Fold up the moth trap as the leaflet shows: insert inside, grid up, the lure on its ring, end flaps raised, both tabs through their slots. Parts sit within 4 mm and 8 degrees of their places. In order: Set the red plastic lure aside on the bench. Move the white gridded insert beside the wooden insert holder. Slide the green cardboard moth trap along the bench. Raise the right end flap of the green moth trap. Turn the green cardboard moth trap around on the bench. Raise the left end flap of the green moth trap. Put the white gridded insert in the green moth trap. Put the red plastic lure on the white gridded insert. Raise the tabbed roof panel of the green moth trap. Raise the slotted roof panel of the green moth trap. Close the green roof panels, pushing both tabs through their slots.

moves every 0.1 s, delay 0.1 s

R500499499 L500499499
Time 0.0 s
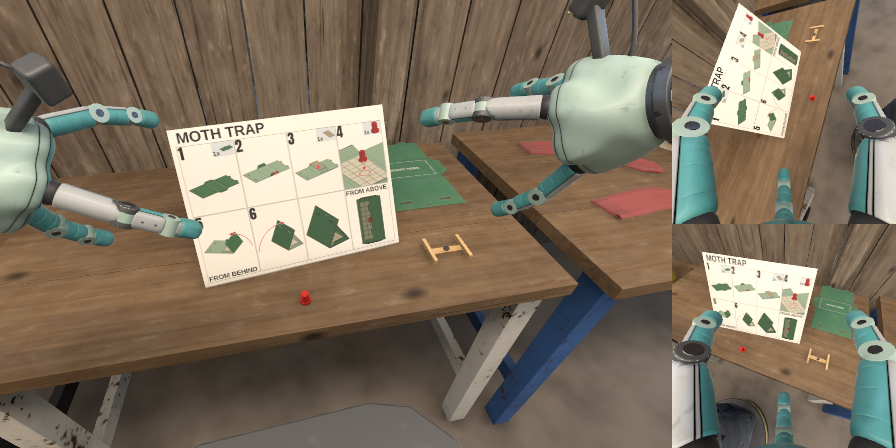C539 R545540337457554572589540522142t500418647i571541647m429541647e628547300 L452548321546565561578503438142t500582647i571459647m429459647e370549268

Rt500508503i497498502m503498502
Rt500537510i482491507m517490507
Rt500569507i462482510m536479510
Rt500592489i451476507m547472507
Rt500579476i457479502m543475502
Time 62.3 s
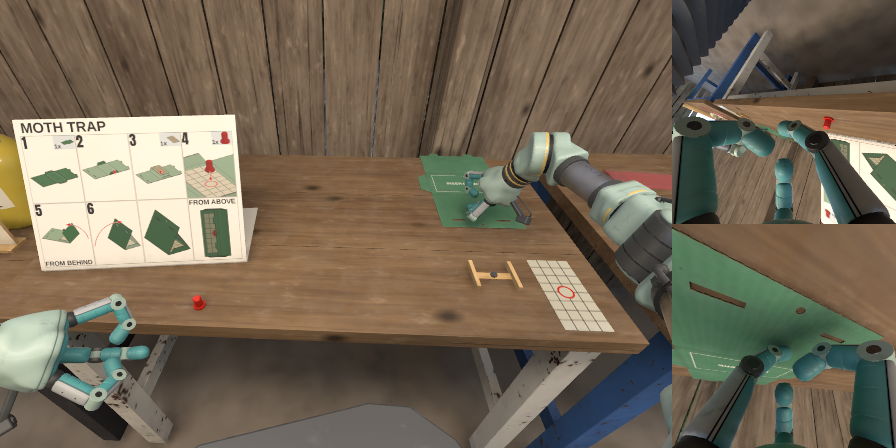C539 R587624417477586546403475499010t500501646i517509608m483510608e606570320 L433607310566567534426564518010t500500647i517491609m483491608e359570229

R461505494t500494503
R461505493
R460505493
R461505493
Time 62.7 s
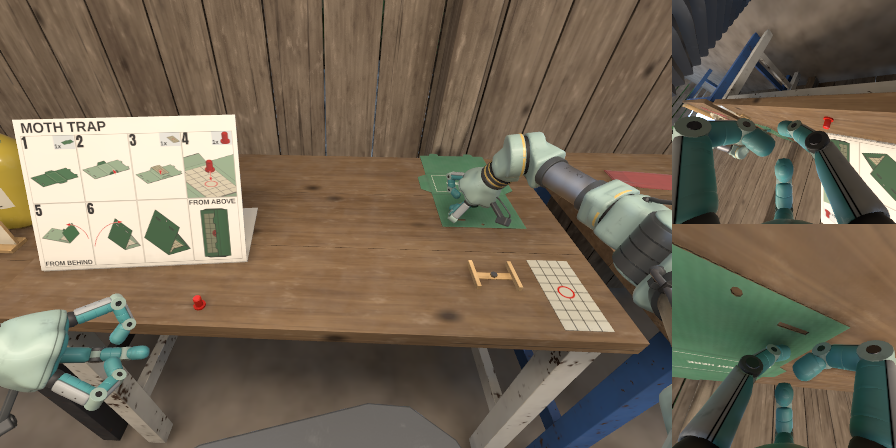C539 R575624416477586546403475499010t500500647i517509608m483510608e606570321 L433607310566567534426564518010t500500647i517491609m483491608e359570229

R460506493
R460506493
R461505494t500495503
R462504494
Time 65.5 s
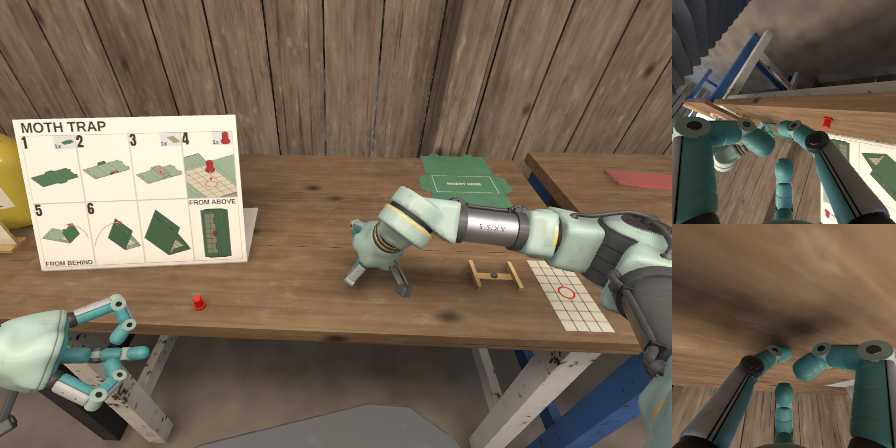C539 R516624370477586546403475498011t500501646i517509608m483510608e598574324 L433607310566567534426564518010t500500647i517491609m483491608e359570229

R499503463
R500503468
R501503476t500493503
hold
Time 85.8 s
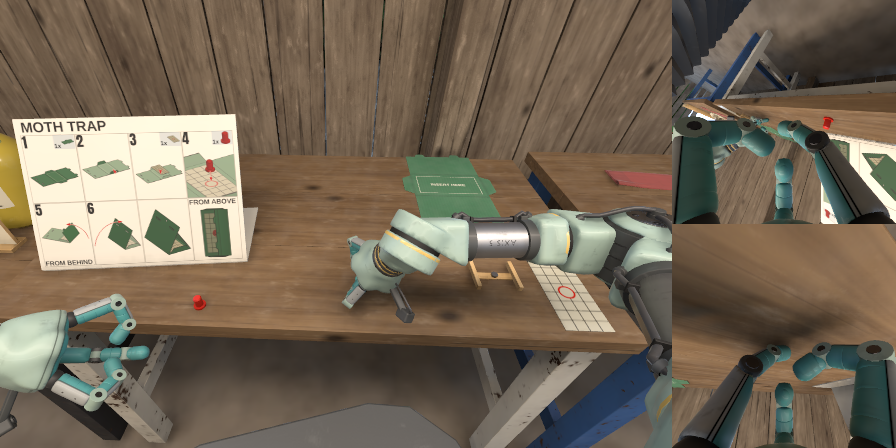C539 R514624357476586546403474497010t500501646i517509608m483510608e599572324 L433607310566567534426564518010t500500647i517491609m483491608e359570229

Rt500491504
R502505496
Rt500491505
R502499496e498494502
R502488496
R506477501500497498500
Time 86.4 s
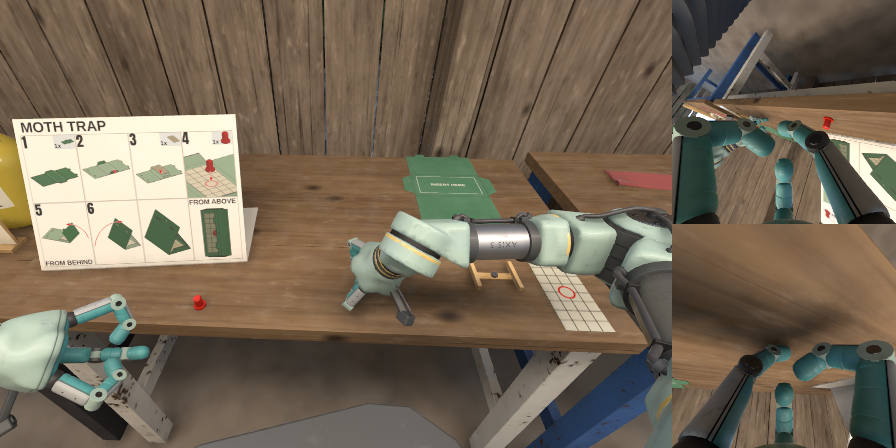C539 R514624356476586546403474497010t500501646i517509608m483510608e599571325 L433607310566567534426564518010t500500647i517491609m483491608e359570229

R513469510502491496500
R523471521505482492500t500504498
R533481531507474489500t500507496
R541491538509468487500t500507496
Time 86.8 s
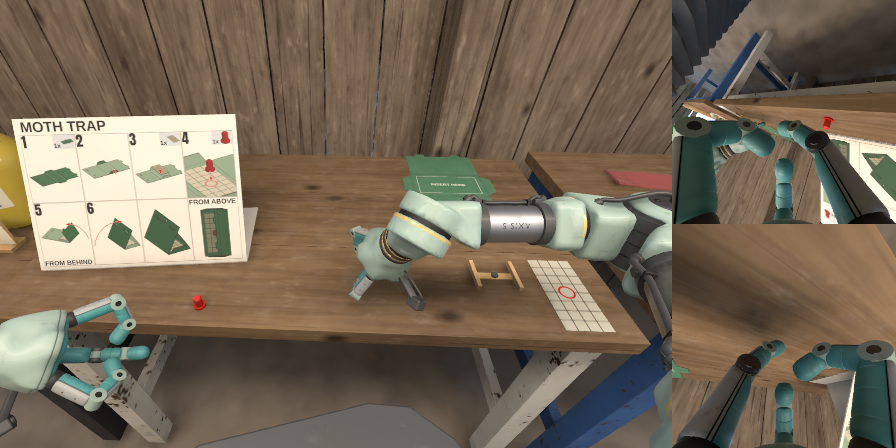C539 R518617358476586544403479489014t500493651i517509608m483510608e602565324 L433607310566567534426564518010t500500647i517491609m483491608e359570229

R545497542510465486500
R546498543511463486500
R546499543511463485500
R546499543511463485500e514490489
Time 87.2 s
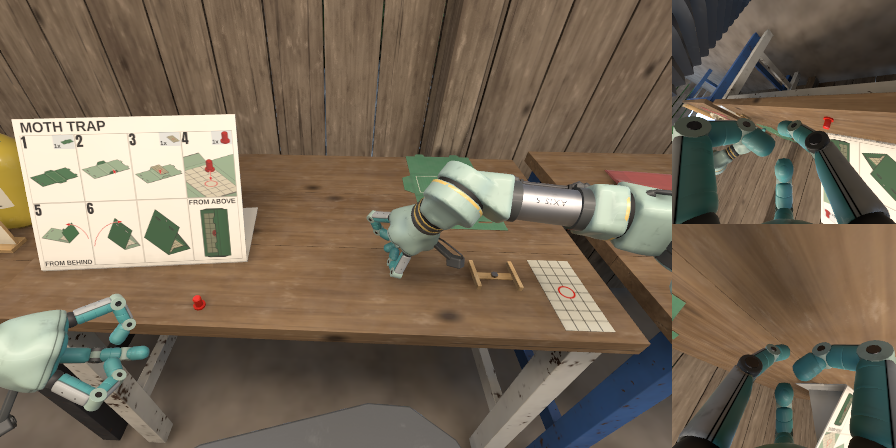C539 R531615372472586543412496452010t500500647i517509608m483510608e611561317 L433607310566567534426564518010t500500647i517491609m483491608e359570229

R545499543511463485500e509489493
R545498543511463485500
R545498543511463485500
R545498543511463485500
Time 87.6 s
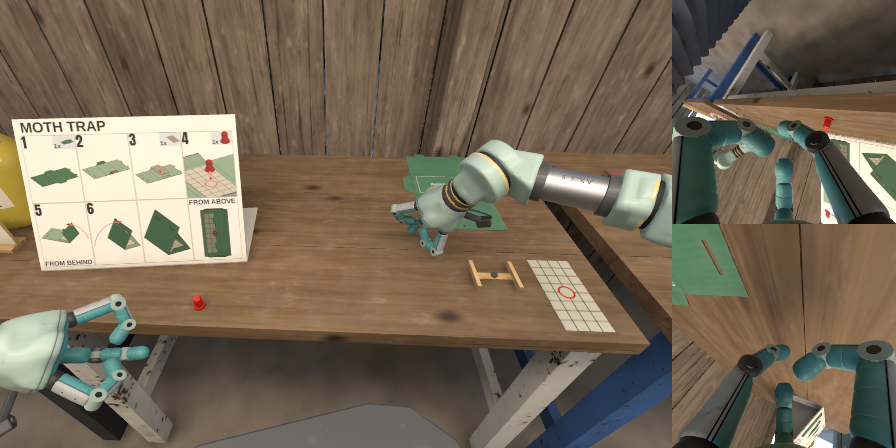C539 R545615386469586541440516421010t500500647i517509608m483510608e616557314 L433607310566567534426564518010t500500647i517491609m483491608e359570229

R544498543511463485500
R540499538510467487500
R532499530509473489500
R522499520507481493500
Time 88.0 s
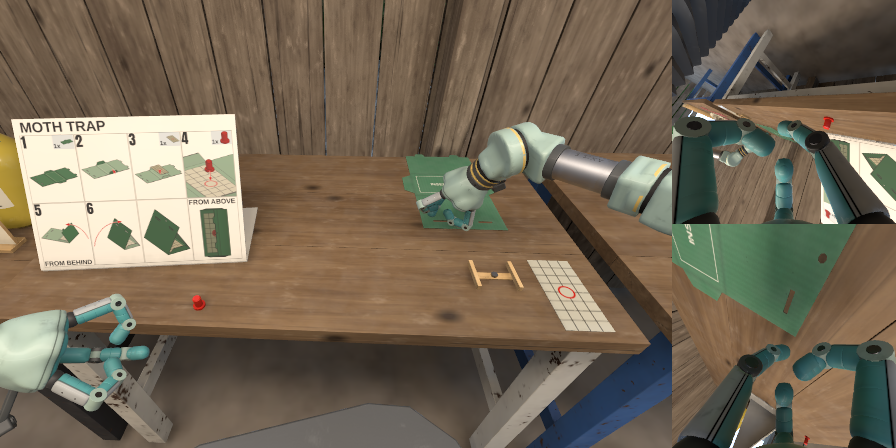C539 R560615400466586537480532408010t500500647i517509608m483510608e613556316 L433607310566567534426564518010t500500647i517491609m483491608e359570229

R512498510504489496500
hold
hold
hold
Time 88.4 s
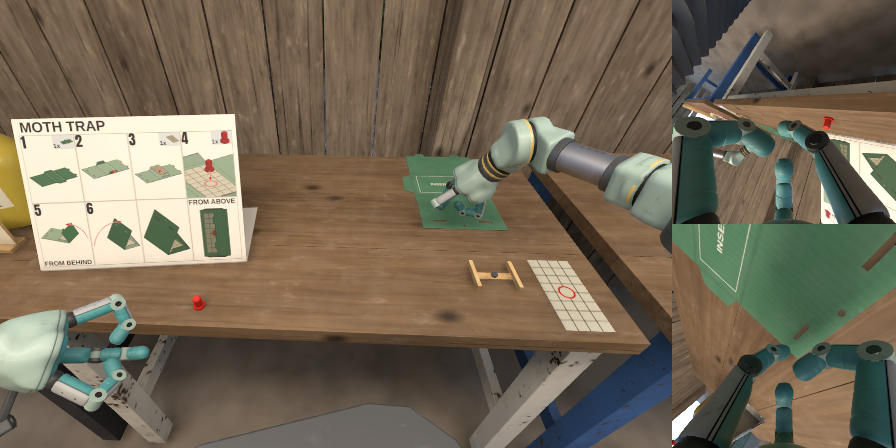C539 R565615405465586536497538408010t500500647i517509608m483510608e611557318 L433607309566567534426564518010t500500647i517491609m483491608e359570228

hold
R499509499
R498519499
R498525499
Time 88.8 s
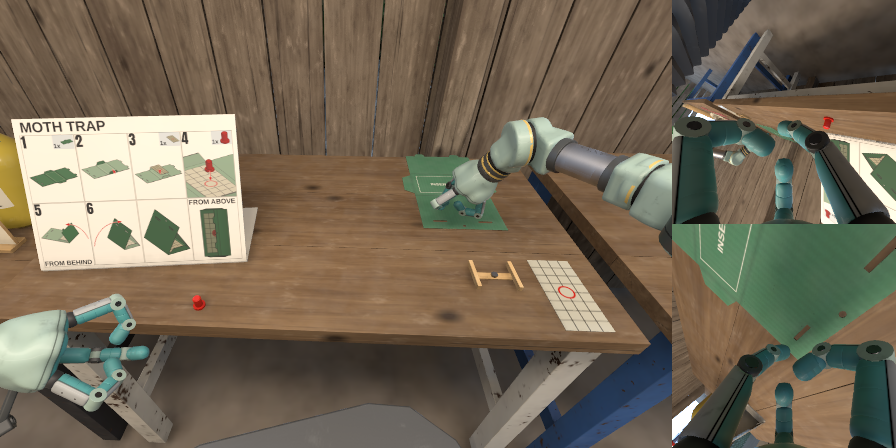C539 R565615406465586537498538408010t500500647i517509608m483510608e611557318 L433607309566567534426564518010t500500647i517491609m483491608e359570228

R499522499
R500517499
R500513499
R500508499
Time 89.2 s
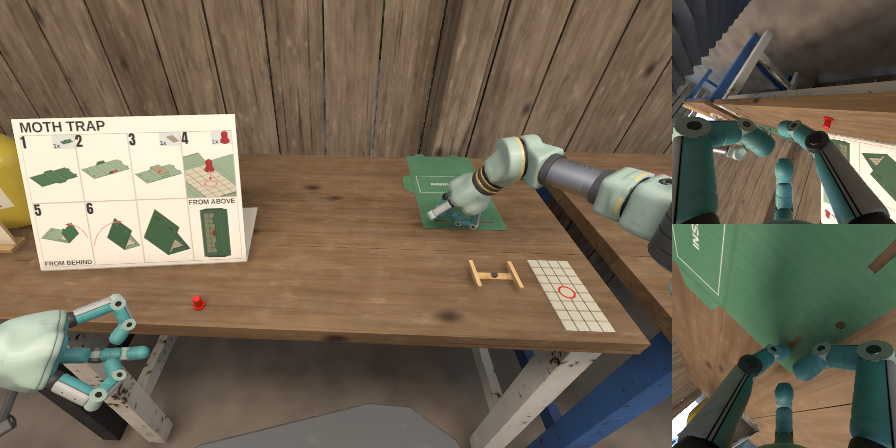C539 R565624406465586537498538408010t500500647i517509608m483510608e610561318 L433607309566567534426564518010t500500647i517491609m483491608e359570228

R500505499500500499500
hold
R499505498
R491504497t500499501
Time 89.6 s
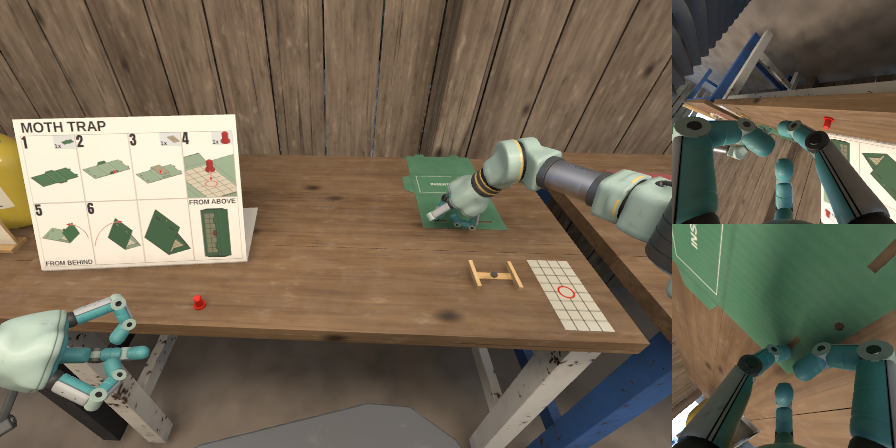C539 R565624406466586537498539408010t500501646i517509608m483510608e610562319 L433607310566567534426564518010t500500647i517491609m483491608e359570229

R482504496
R472504495
R467504495t500499501
R464504494
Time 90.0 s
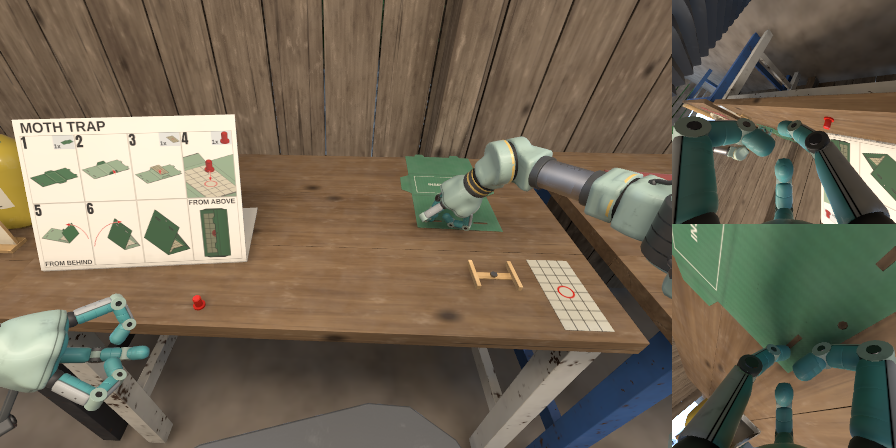C539 R561624406466586538498539408010t500500646i517509608m483510608e608561320 L433607310566567534426564518010t500500647i517491609m483491608e359570229

R464504494
R464504493
R464504494
R465504494
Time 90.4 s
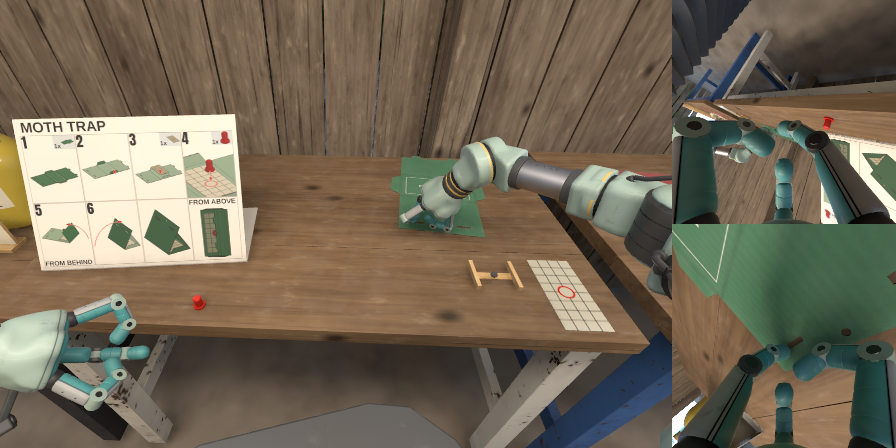C539 R548624404466586538498539408010t500500647i517509608m483510608e605561322 L433607310566567534426564518010t500500647i517491609m483491608e359570229

R464504494t500500501
R465504493
R464505493
R465505493
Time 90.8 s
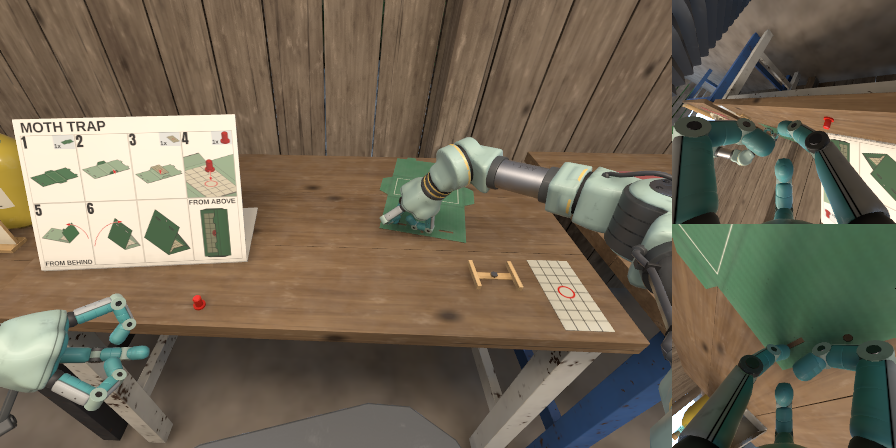C539 R537624403466586538498539408010t500500647i517509608m483510608e600561325 L433607310566567534426564518010t500500647i517491609m483491608e359570229

R464505493e478501511
R465505494e476500512
R465505494
R469505494t500501500
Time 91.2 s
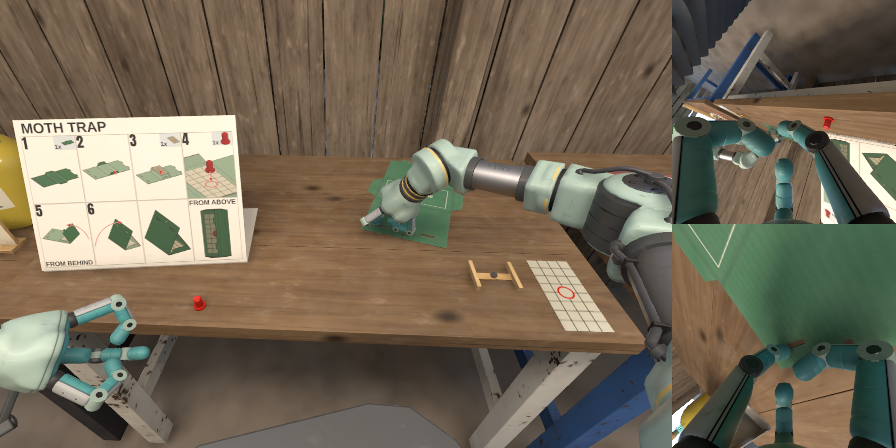C539 R526624402466586538498539408010t500500647i517509608m483510608e594561328 L433607310566567534426564518010t500500647i517491609m483491608e359570229

R474505494
R483505495t500501499
hold
hold
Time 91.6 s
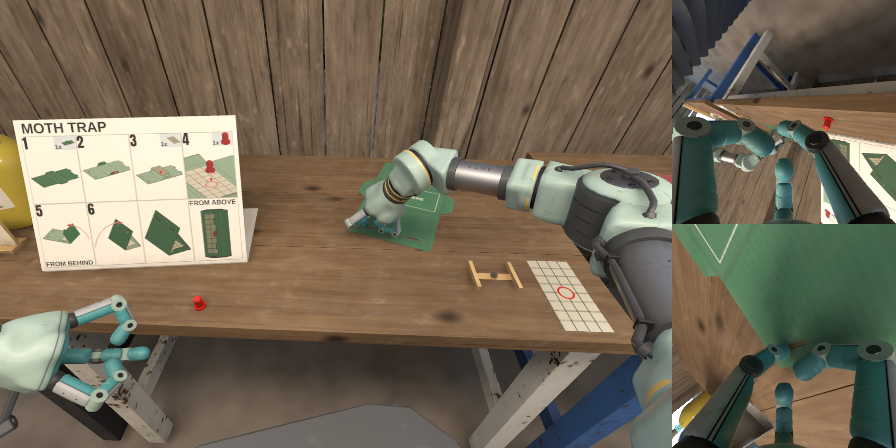C539 R519624401466586538498539408010t500500647i517509608m483510608e589561331 L433608310566567534426564518010t500500647i517491609m483491608e359570229

hold
hold
R494504489
R489504480
R484504471
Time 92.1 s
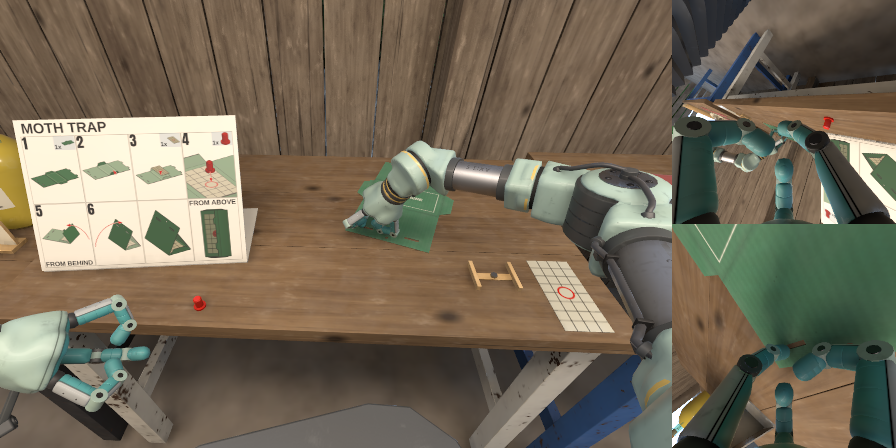C539 R518625400466586538498539408010t500499647i517509608m483510608e589561331 L433607310566567534426564518010t500500647i517491609m483491608e359570229

R482504465
R481504462t500504498
R481504461
R481504461t500505498
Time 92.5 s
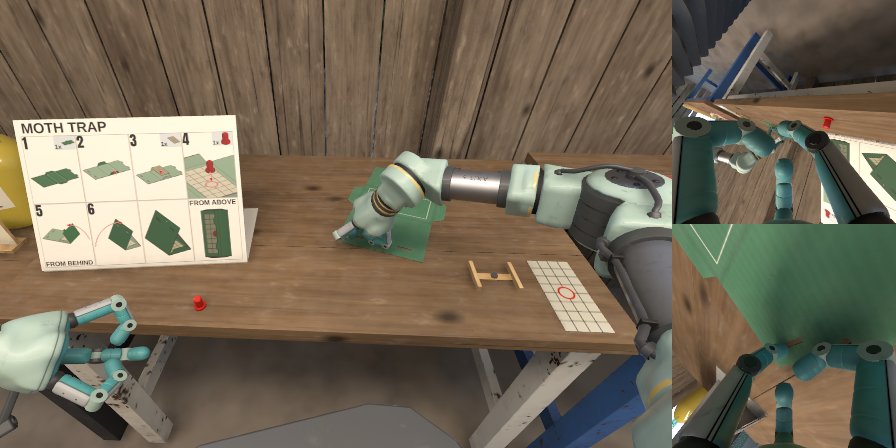C539 R512624390466586538498539408011t500497648i517509608m483510608e591560330 L433607310566567534426564518010t500500647i517491609m483491608e359570229

R481504461t500505497
R480504461t500506497
R480505461t500506497
R480504461e491500504
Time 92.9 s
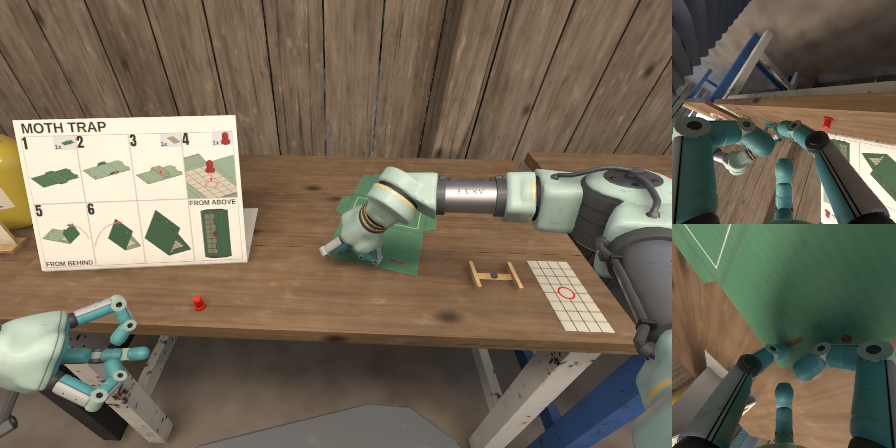C539 R506625378466586538498540408010t500499647i517509608m483510608e590560330 L433607310566567534426564518010t500500647i517491609m483491608e359570229

R481504461t500505498
R481505461
R481505461
R481505460
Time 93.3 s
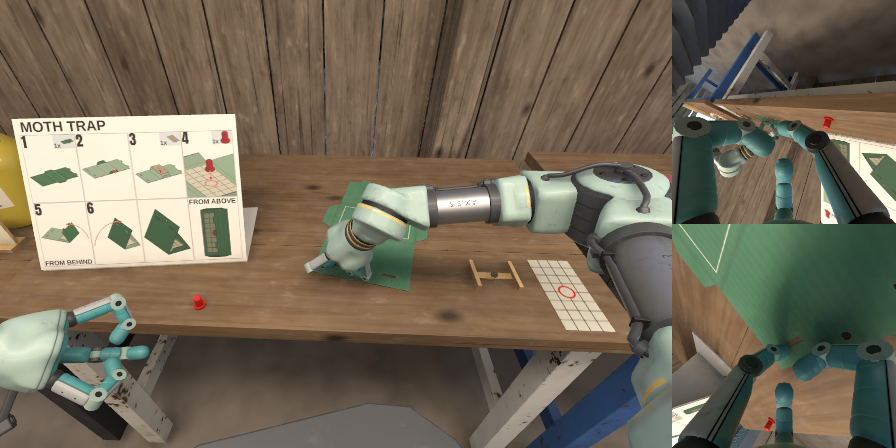C539 R500624368466586538498540408010t500500647i517509608m483510608e588559331 L433607310566567534426564518010t500500647i517491609m483491608e359570229

R481505460t500505497
R480505460t500506497
R481505461
R480505460
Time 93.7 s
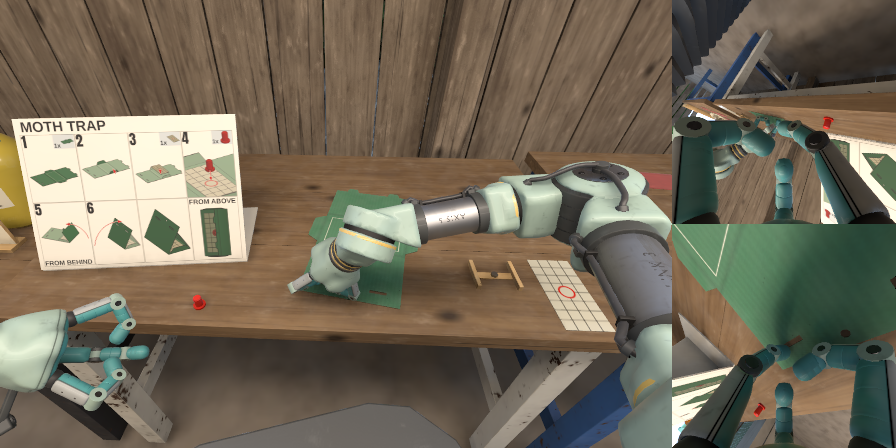C539 R494624356466586538498540408010t500500647i517509608m483510608e583560333 L433607310566567534426564518010t500500647i517491609m483491608e359570229

R481505461e475502507
R481505461
R482505463
R485505467
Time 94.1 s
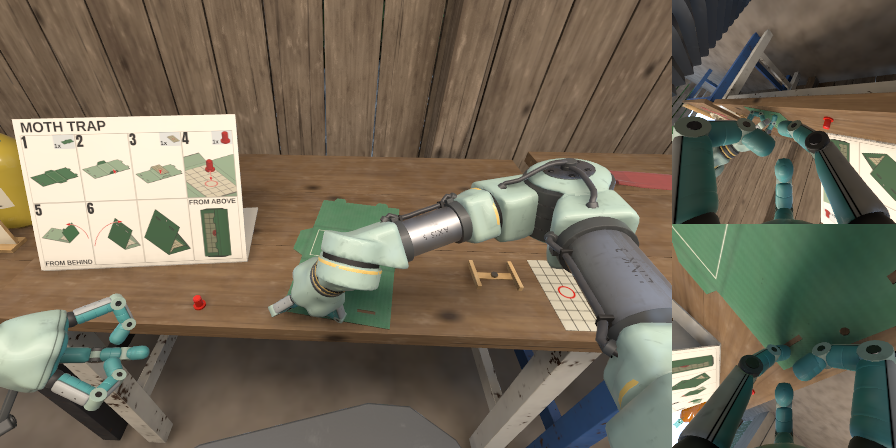C539 R487624345466586538498539408010t500500647i517509608m483510608e575560335 L433607310566567534426564518010t500500647i517491609m483491608e359570229

R488505473
R493505482
R497505489t500505497
hold
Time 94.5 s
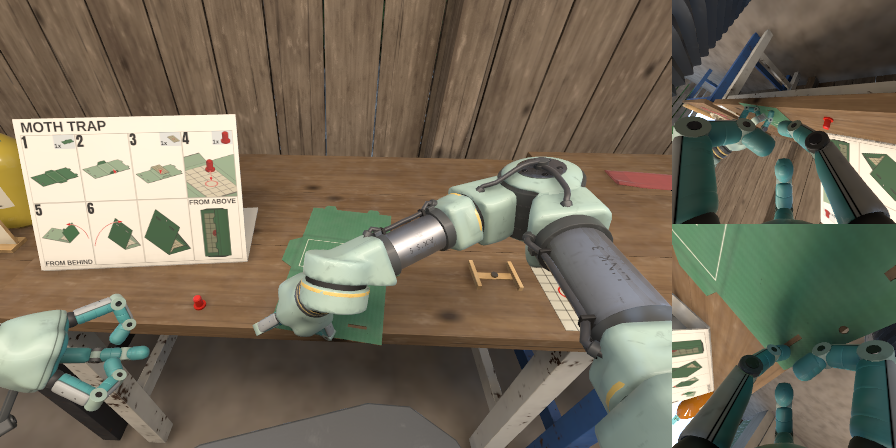C539 R482624336466586538498539408010t500500647i517509608m483510608e568560337 L433607310566567534426564518010t500500647i517491609m483491608e359570229

Rt500505497
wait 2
R501498496
R501490497
R503476503499500500500
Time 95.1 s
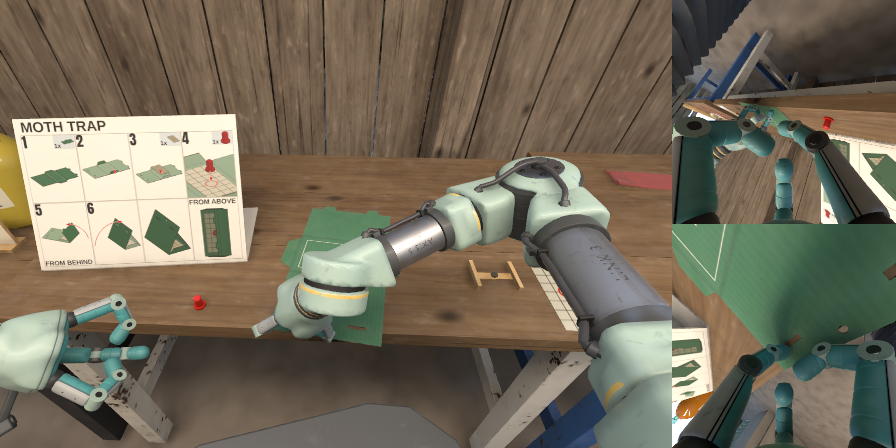C539 R482624335466587537498539408011t500501646i517509608m483510608e567560337 L433607310566567534426564518010t500500647i517491609m483491608e359570229

R506465513t500500501
R514470533t500496502
R521483553t500496502e534490494
R526494569e536498492
